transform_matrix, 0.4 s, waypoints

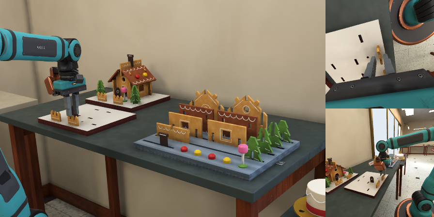R 349 202 65, -1 0 -100, -97 -25 1, 22. Camera -232 -1210 474, 55 79 -27, 81 -58 -4
matrix: 0.249 -0.968 -0.008 0.349 -0.968 -0.249 -0.003 0.202 0.001 0.009 -1.000 0.065; gripper: 0.022

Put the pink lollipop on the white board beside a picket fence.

matrix: 0.250 -0.968 -0.002 0.389 -0.968 -0.250 0.000 0.054 -0.001 0.002 -1.000 0.114; gripper: 0.042
